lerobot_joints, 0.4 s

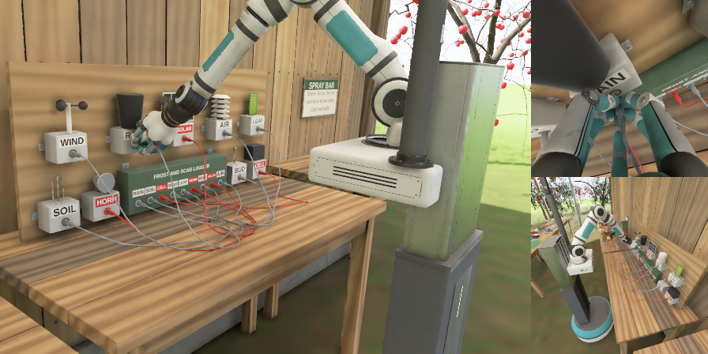R joints -25 37 105 56 -19 139, 729 241 241, 78 6 -63, -62 -5 -78, 5, tips 0 -13 143, 12 -2 145, 6 8 141, -5 7 141, -9 -3 145. Torso joints 766. Base. Camera -370 1099 514, 57 -78 -25, -79 -60 6
{"j1.pos": -25.2, "j2.pos": 36.7, "j3.pos": 104.9, "j4.pos": 55.7, "j5.pos": -19.2, "j6.pos": 139.2, "grip.pos": 3, "thumb_x.pos": 0.0, "thumb_y.pos": -13.4, "thumb_z.pos": 143.0, "index_x.pos": 12.3, "index_y.pos": -2.3, "index_z.pos": 145.1, "middle_x.pos": 5.6, "middle_y.pos": 8.5, "middle_z.pos": 141.3, "ring_x.pos": -4.7, "ring_y.pos": 7.2, "ring_z.pos": 141.0, "little_x.pos": -8.7, "little_y.pos": -2.6, "little_z.pos": 145.0, "t1.pos": 765.7, "forward.pos": 0.0, "left.pos": 0.0, "turn_left.pos": 0.0}

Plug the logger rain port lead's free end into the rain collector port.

{"j1.pos": -24.6, "j2.pos": 38.3, "j3.pos": 102.1, "j4.pos": 57.4, "j5.pos": -18.5, "j6.pos": 137.0, "grip.pos": 8, "thumb_x.pos": 1.0, "thumb_y.pos": 6.6, "thumb_z.pos": 128.9, "index_x.pos": -28.6, "index_y.pos": 0.7, "index_z.pos": 108.2, "middle_x.pos": -11.4, "middle_y.pos": -13.3, "middle_z.pos": 117.7, "ring_x.pos": 11.7, "ring_y.pos": -15.1, "ring_z.pos": 116.8, "little_x.pos": 27.4, "little_y.pos": 7.6, "little_z.pos": 110.0, "t1.pos": 765.6, "forward.pos": 0.0, "left.pos": 0.0, "turn_left.pos": 0.0}
